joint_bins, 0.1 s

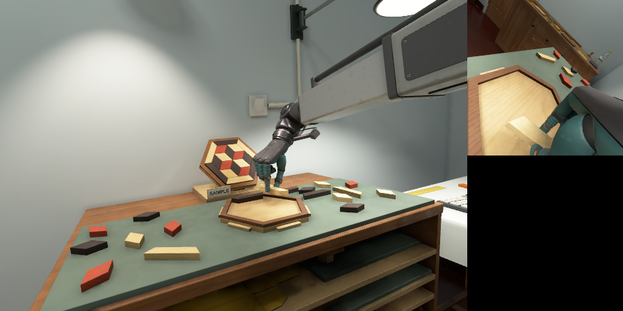R joints 21 81 256 37 -97 -113, 714 -137 896, 1 5 -100, -3 100 5, 1, tips 15 32 122, 16 64 122, 7 33 71, -8 29 64, -17 31 57. Torso joints 700. Base. Camera 223 323 1077, 82 -56 -13, -57 -82 -6

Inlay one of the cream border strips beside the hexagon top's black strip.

128 128 130 126 124 121 0 128 128 128 128 128 128 128 128 128 128 128 128 128 128 128 128 128 128 128
